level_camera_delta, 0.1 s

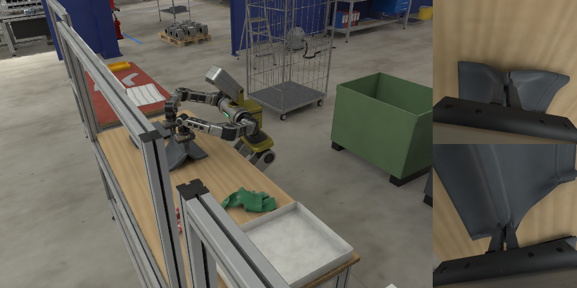R -345 1075 1936, 0 100 1, -89 0 -46, 7. L -245 1075 1752, 1 100 0, -89 1 -47, 7. Base. Camera 1977, -3 51 86, 100 6 0

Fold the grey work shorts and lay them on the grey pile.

R499478501500499500498 L501478500500500500498 B500500500
